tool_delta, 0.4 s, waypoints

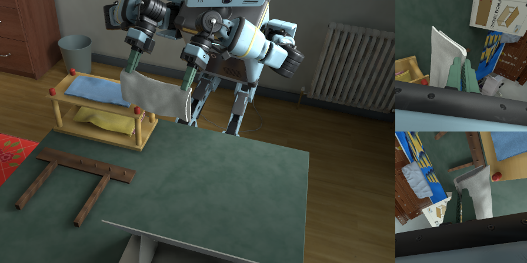R -175 650 1059, -30 77 -57, 32 64 70, 5. L 6 649 975, -29 77 -57, -32 -64 -69, 5. Base. Camera 981, 4 65 76, 100 -7 0

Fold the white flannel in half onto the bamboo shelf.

R500500500500500500495 L500500500500500500495 B498430517
